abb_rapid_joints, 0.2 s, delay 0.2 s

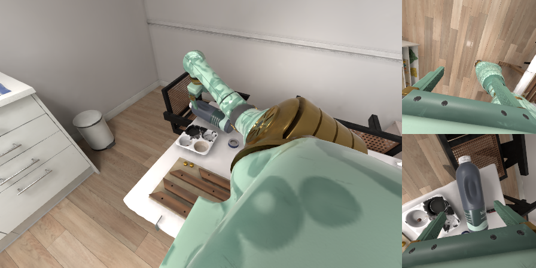R joints 31 49 14 74 67 -131 30, 420 -673 923, -1 -33 -94, -19 -93 33, 110. L joints 7 135 0 104 163 -94 38, 386 433 1182, 0 0 -100, 0 -100 0, 110. Torso joints 325. Base. Head -62 45. Camera 109 -71 1363, 33 -62 -71, -88 -47 0
T_ROB_R: MoveAbsJ [31.4,49.0,13.7,74.2,67.1,-130.6,30.1], vmax, fine, tool0;
T_ROB_R: g_MoveTo 110.0;
T_ROB_L: MoveAbsJ [6.6,135.4,-0.4,104.2,162.6,-94.2,38.1], vmax, fine, tool0;
T_ROB_L: g_MoveTo 110.0;
Set_torso [325.2];
Set_base [0.0,0.0,0.0];
Set_head [-61.7,45.4];

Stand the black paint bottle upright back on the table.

T_ROB_R: MoveAbsJ [29.1,49.9,12.7,69.7,63.0,-120.9,24.4], vmax, fine, tool0;
T_ROB_L: MoveAbsJ [6.6,135.5,-0.3,104.3,162.6,-94.2,38.2], vmax, fine, tool0;
